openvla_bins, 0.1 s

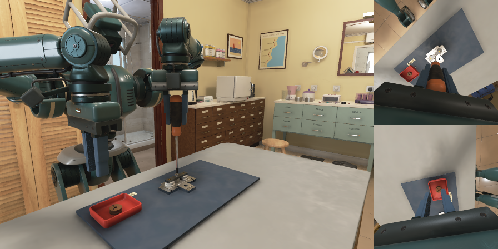R -166 78 411, 0 98 20, -75 -13 65, 26. L -26 -13 559, 1 98 18, 100 0 -8, 29. Base. Camera 279, 0 -98 -19

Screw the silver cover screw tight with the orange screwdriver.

128 128 128 128 128 128 61 127 128 128 127 84 120 0 128 128 128
